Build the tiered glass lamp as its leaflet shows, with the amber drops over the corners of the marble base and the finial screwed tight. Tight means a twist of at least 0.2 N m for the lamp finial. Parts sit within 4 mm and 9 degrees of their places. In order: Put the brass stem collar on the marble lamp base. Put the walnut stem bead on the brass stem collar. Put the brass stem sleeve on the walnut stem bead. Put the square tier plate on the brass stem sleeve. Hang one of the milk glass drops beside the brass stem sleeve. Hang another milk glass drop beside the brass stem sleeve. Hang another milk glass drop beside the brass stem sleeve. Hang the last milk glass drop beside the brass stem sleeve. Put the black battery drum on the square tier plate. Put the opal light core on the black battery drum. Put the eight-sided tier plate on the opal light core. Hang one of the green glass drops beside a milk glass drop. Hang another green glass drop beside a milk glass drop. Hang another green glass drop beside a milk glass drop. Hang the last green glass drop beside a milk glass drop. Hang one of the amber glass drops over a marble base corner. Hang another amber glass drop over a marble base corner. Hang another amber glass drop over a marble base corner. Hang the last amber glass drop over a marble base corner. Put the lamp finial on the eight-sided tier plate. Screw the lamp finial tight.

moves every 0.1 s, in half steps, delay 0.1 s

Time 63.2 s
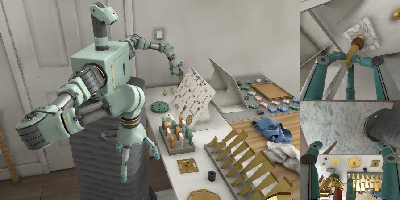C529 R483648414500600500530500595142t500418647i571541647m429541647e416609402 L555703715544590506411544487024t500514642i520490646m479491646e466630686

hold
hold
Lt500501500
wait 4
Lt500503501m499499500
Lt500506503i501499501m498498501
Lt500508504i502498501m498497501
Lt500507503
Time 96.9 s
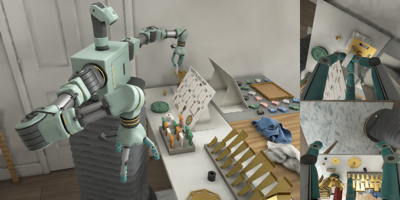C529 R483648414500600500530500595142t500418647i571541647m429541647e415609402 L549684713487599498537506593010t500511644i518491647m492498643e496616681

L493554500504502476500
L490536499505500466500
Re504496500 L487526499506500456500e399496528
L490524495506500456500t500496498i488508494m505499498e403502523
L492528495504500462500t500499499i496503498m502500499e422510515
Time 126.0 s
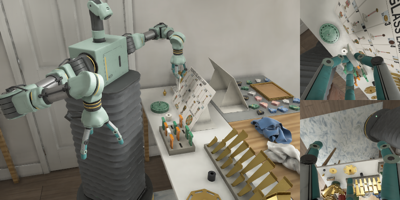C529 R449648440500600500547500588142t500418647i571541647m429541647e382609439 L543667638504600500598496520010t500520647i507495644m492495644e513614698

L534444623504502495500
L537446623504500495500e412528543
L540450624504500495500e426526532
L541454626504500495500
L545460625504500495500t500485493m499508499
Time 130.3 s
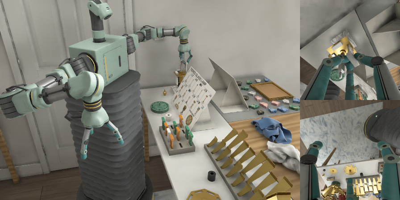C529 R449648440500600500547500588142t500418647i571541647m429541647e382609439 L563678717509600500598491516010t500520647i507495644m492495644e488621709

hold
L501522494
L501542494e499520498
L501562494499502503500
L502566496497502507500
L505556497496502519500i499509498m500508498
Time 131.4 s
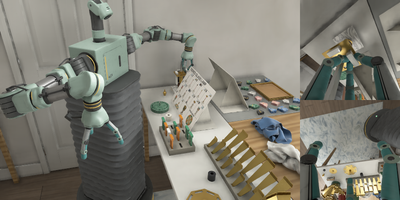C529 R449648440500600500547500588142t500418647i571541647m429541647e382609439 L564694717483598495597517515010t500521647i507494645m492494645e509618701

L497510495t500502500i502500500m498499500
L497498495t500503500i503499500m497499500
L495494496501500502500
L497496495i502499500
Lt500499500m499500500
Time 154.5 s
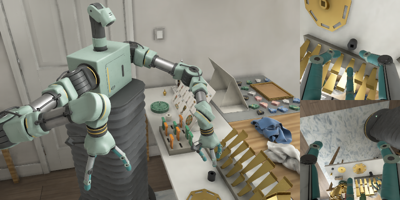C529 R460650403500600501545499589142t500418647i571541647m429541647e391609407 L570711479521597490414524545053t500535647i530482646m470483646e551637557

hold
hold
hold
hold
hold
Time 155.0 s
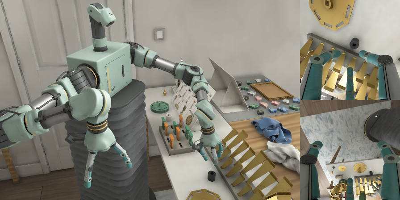C529 R459648407500600500545500589142t500418647i571541647m429541647e391609405 L570710482522597488414525544053t500535647i530482646m470483646e551637556

hold
hold
hold
hold
hold
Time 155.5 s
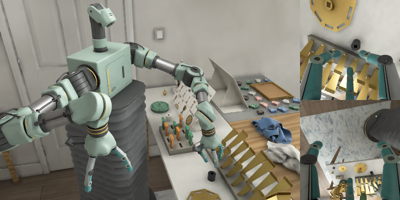C529 R460648405500600500545500589142t500418647i571541647m429541647e391609404 L570710481522597489414524544053t500535647i530482646m470483646e552637556

hold
hold
L498520501
L498540504
L497568507
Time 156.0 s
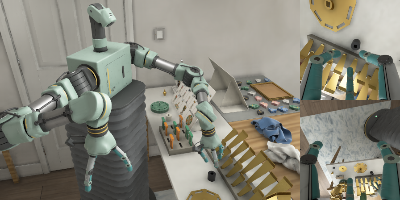C529 R460649405500600500545500589142t500418647i571541647m429541647e391609405 L570713481522597489414524544053t500535647i530482646m470483646e551638555

L497584507
L497594507
L498590504t500495500i497502500m503502500
L499572503i496502500m504502500
L499550503t500495500i496502500m504502500
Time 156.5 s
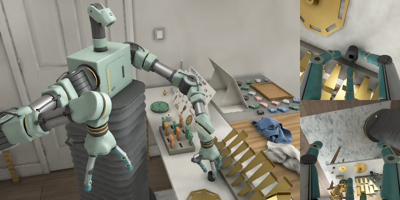C529 R460649405500600500545500589142t500418647i571541647m429541647e391609405 L570731481521597489413524544048t500531647i528484646m472484646e546649553

L499526503t500495500i496502500m504502500
Lt500495500i496502500m504502500
Lt500495500i496503500m504502500
Lt500495500i496503500m504502500
Lt500499500i496503500m501501500
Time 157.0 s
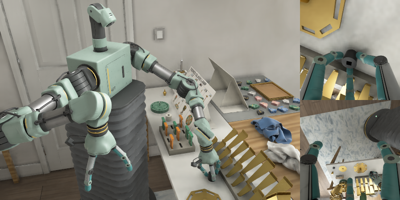C529 R460648405500600500545500589142t500418647i571541647m429541647e391609405 L570734481522597489414524544036t500525647i523487647m477486647e545651552

Lt500499500i499500500
Lt500493497i493504497m508505497
Lt500487494i486508493m515509493
Lt500488495i487508494
Lm513508494
Lt500490496
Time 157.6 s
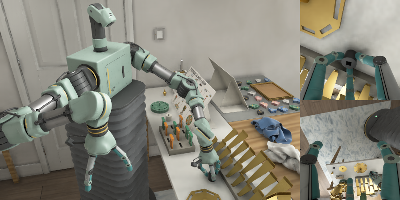C529 R460649405500600500545500589142t500418647i571541647m429541647e391609405 L570734481522597489414524544033t500523646i521488646m478487646e545651552

L499500506
L495498508
L496496509
hold
hold
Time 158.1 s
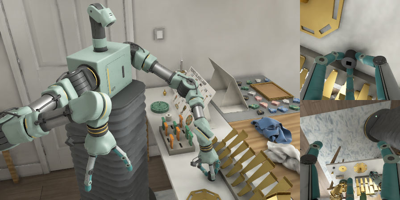C529 R460649405500600500545500589142t500418647i571541647m429541647e391609405 L570733482522597489414524544033t500523646i521488646m478487646e545651553

L498500504
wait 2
L499478503500498500500
L500454504500496500500
L501422513500484500500e526454515
L500406531500472500500t500488495i486508493m515509493
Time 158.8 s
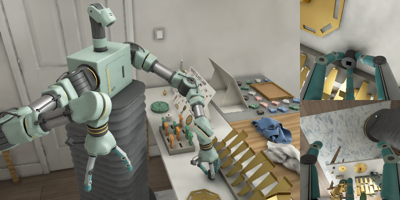C529 R460649405500600500545500589142t500418647i571541647m429541647e391609405 L570729482522597489413524543033t500523646i521488646m478487646e548647555

L501400558500462500500t500487495i484509492m517510492
L503404583500456500500t500485494i482510491m519511491
L503418607500454500500
L503430618500452500500
L501442627501452502500e526462599
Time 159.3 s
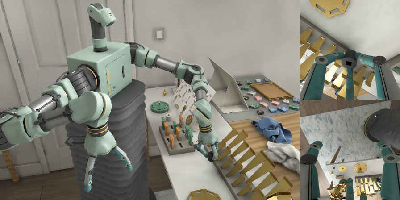C529 R460649405500600500545500589142t500418647i571541647m429541647e391609405 L570708500525597496404525513032t500523646i521488646m478487646e556634571

L501450629501452502500
L500456632501454502500
L499460635500454500500
L498462636500454500500
L498464636501452502500
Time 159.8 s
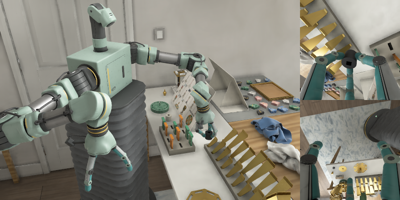C529 R460649405500600500545500589142t500418647i571541647m429541647e391609405 L571698525524597504405524483032t500523646i521488646m478487646e559628594

L496464637501452502500
L495466635501452502500
L492466635502452499500e474480613
L492464635502452499500
L490466636501454502500
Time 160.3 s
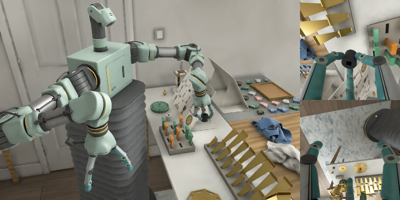C529 R460649405500600500545500589142t500418647i571541647m429541647e391609405 L569690556521597513418524448032t500523646i521488646m478487646e555623619

L490464636501454502500
L489464634501454502500
L488464635500452500500
L487464633500452500500
L485462634502452499500
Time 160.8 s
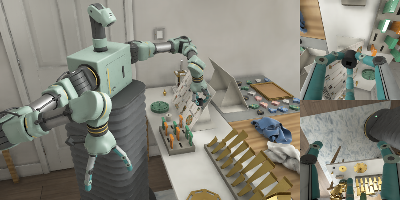C529 R460648406500600500545500589142t500418647i571541647m429541647e391609405 L568682582515597518438524425032t500523646i521488646m478487646e542618643

L487462633503454501500
L486460632501454502500
L484460633500454500500
L484458633500452500500
L482460634502452499500
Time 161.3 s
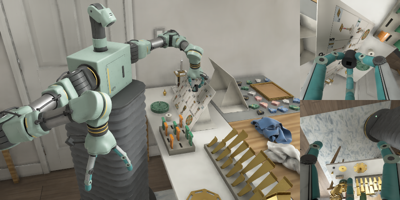C529 R460648406500600500545500589142t500418647i571541647m429541647e392609404 L565674611508597522467524408032t500523646i521488646m478487646e524615661

L483460631503452501500
L483460631502454499500
L483458631500454500500
L481460632500454500500
L481460632501452502500
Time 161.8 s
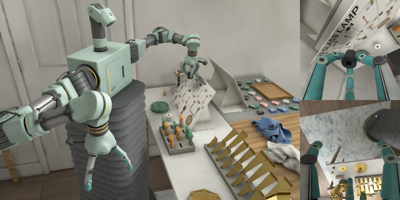C529 R460648406500600500545500589142t500418647i571541647m429541647e392609404 L561665639500597524501524403032t500523646i521488646m478487646e506614672

Re504498500 L479462633503452501500e444478523
L481464632503452501500e451466516
L482466634502454499500e458456512
L485468634502454499500e465452508
L484474637502454499500e476450503
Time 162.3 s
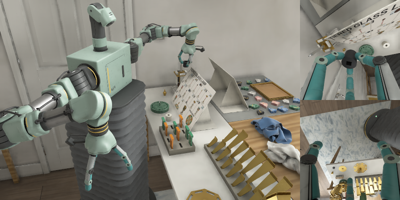C529 R460648406500600500545500589142t500418647i571541647m429541647e392609404 L557656667491597522534524409032t500523646i521488646m478487646e495608676

L487478638502454499500e489448497
L490486638502454499500e508466495
L494496638502454499500
L498512636502460499500
L502528628502468499500
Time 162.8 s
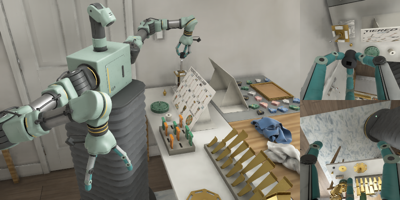C529 R460648406500600500545500589142t500418647i571541647m429541647e392609404 L555653697484597518563524426032t500523646i521488646m478487646e497602675

L503538607502480499500i482509492m519510491
L505542580
L503530546
L501516521
L498504504
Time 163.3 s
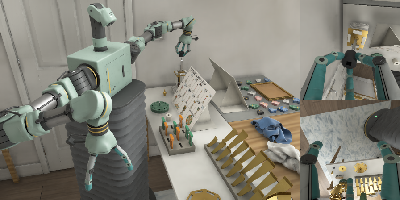C529 R460648406500600500545500589142t500418647i571541647m429541647e392609404 L557659716482597516572524435032t500523646i521487646m478487646e506607671

hold
hold
hold
hold
L496502498
L494504494
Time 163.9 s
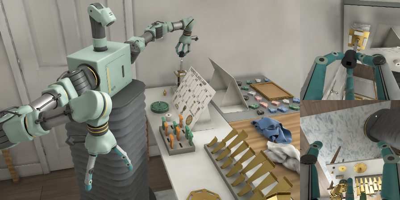C529 R460648406500600500545500589142t500418647i571541647m429541647e392609404 L557660716482597517571524434032t500523646i521487646m478487646e506607671

R497502499
hold
hold
hold
L496502498498500501500
L499502494497500499500
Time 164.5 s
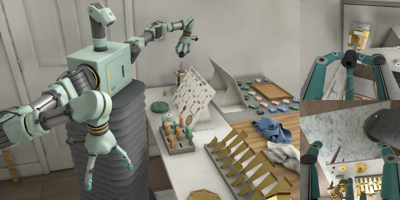C529 R460648406500600500545500589142t500418647i571541647m429541647e392609404 L557660716482597517571524434032t500523646i521487646m478487646e506607672

L499504491494502499500
L499508491
L497512495496500498500
L498514497499500498500
L496514498
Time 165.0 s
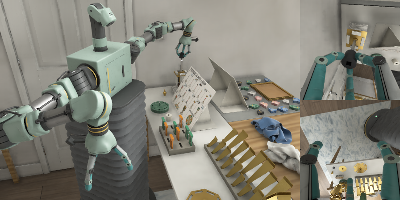C529 R460648406500600500545500589142t500418647i571541647m429541647e392609404 L557662715483598514571522433032t500523646i521487646m478487646e506607672

L497514499
L496516498
L496516498
L496516498
L496514500
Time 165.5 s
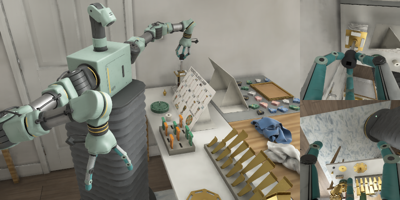C529 R460648406500600500545500589142t500418647i571541647m429541647e392609404 L557665714483598514571522433032t500523646i521487646m478487646e505608672

L496514500
L497514499
L496514498
L496516498
L496514498
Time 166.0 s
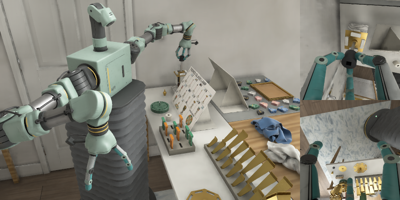C529 R460648406500600500545500589142t500418647i571541647m429541647e392609404 L557668715483598514571522433032t500523646i521487646m478487646e506608672

hold
L497504499
hold
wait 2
L494520499
L494540499
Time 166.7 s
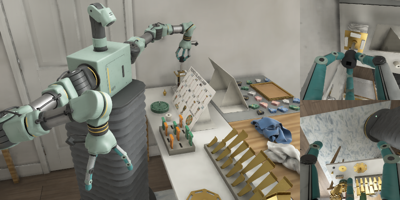C529 R460648406500600500545500589142t500418647i571541647m429541647e392609404 L557669715483598514571522433032t500523646i521487646m478487646e506609672

L494562499
L497572499
L497576499
L496574500501500497500t500490496i486507494m515508493
L497558499t500497499i495503498m505503498
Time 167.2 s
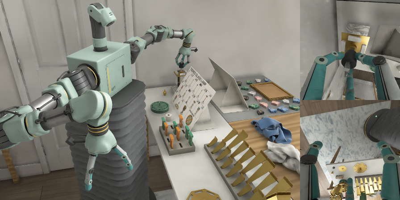C529 R460648406500600500545500589142t500418647i571541647m429541647e392609404 L557684715483598514571522433032t500523646i521487646m478487646e508612671

L496540500t500501500i501500500m499500500
L497520499t500502500i502499500m498499500
L497510499t500503500i503498500m498498500
Lt500504500i503498500m497498500
hold
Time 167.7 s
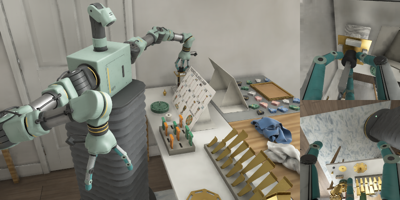C529 R460648406500600500545500589142t500418647i571541647m429541647e392609404 L557689715484598514571521433040t500527647i524486646m475485646e509613671

Lt500503500
Lt500502500i501499500m499500500
Lt500502500
L497498499i501500500
L497480499
L497454499t500504500i504498500m496498500
L496420500t500506500i506497500m494497500e479484511
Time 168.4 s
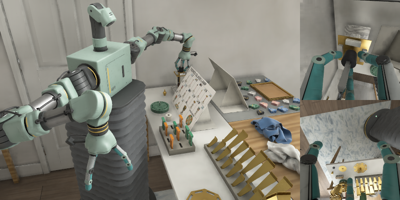C529 R460648406500600500545500589142t500418647i571541647m429541647e392609404 L557687715484598514571521433045t500531647i527485646m473484646e508612671

L494394499
L495382496
L496384490
L497404476
L497426457
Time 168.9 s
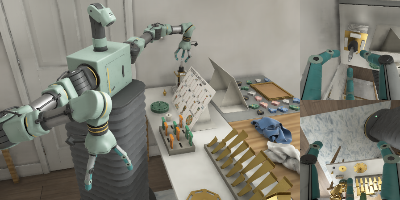C529 R460648406500600500545500589142t500418647i571541647m429541647e392609404 L557665714485598514571521433057t500537647i532482646m468481646e503607673

L496456429
L493482405e461488513
L487510388
L481532380
L476550378497500499500
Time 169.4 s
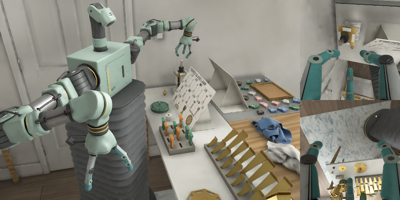C529 R460648406500600500545500589142t500418647i571541647m429541647e392609404 L556659694485598515571522433058t500537647i532482646m468481646e495604675

L472564380496504498500
L471574386491510494500e467526511
L467578391487516491500
L463582396484522489500
L458584399483524487500
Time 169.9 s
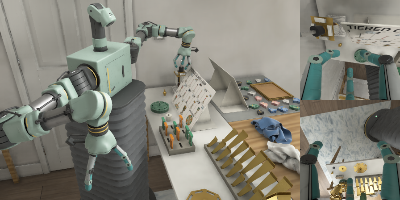C529 R460648406500600500545500589142t500418647i571541647m429541647e392609404 L551672672489599512567516428058t500537647i532482646m468481646e487609678

Re503500498 L456586403483524487500e460530508
L456586403483524487500e465532508
Re503502498 L455582401486520490500e479532504
L454580399489516493500e493526500
L454576397492508495500e512522497
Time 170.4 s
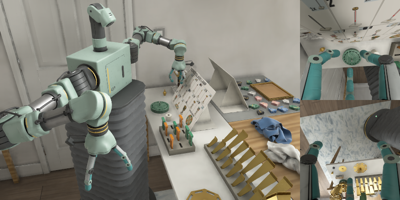C529 R460648406500600500545500589142t500418647i571541647m429541647e392610404 L542690651499600503555503416058t500537647i532482646m468481646e482615679

L454576397e533518493
L453576395e552518489
L454578397e570514484
L453580402e593504475
L454580408e611496466
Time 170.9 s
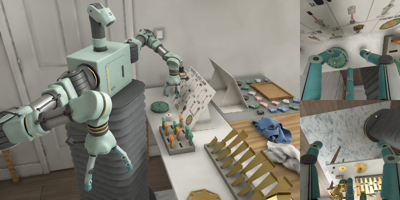C529 R460648406500600500545500589142t500418647i571541647m429541647e392610404 L533706628500600501553500415058t500537647i532482646m468481646e494619676

L457572423e609498460
L464560438e591506460
L477538463
hold
hold
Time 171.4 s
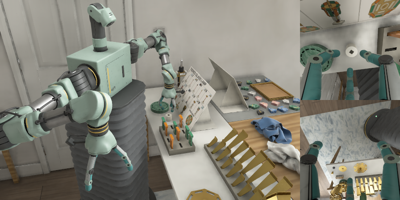C529 R460648405500600500545500589142t500418647i571541647m429541647e392609404 L526719614500600500553500415058t500537647i532482646m468481646e512619669

hold
L498502501
L500506500
L500520500
L500538500
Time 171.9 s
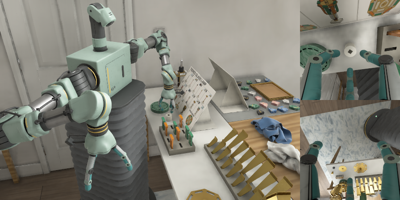C529 R460648406500600500545500589142t500418647i571541647m429541647e392609404 L525719614500600500553500415058t500537647i532482646m468481646e512620669

L500558500
L500568500t500496500i497501500m503502500e535526473
L500562500t500495500i496502500m504502500
L497548502t500495500m504502500
L498526501t500495500i496502500m504502500
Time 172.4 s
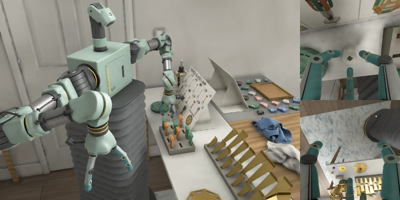C529 R460648406500600500545500589142t500418647i571541647m429541647e392610404 L526731614500600500553500415051t500533647i530483646m470483646e520625664

Lt500495500i496502500m504502500
Lt500495500m504502500
Lt500495500i496502500m504502500
Lt500495500i496502500m504502500
Lt500499500i501500500m504502500
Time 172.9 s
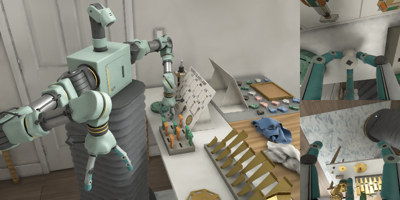C529 R460648406500600500545500589142t500418647i571541647m429541647e392610404 L526733614500600500553500415039t500526647i525485647m476486647e520625663

Lt500497499i497502499m503502499
Lt500491496i489507495m510506495
Lt500486494i482510492m516510492
Lt500489496i486508495m512508495
Li487508495
Lm512507495
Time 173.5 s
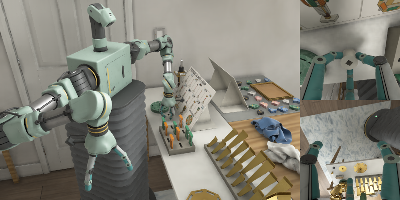C529 R460648406500600500545500589142t500418647i571541647m429541647e392610404 L526733614500600500553500415036t500524646i524486646m477487646e520625663

L499502503t500489496
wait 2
Lt500488495i486509494m513507494
Lm514508494
Li486510494
L498492501i485510494m515508494
L498474501t500487495i485510493
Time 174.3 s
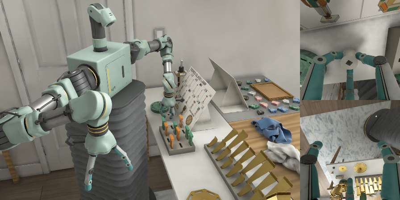C529 R460648406500600500545500589142t500418647i571541647m429541647e392610404 L526733614500600500553500415036t500524646i524486646m477487646e520625663

L503452512i484510493m515509493
L506436532
L513426558t500486494i483511492m516509493
L518416574
L522408585m516510492
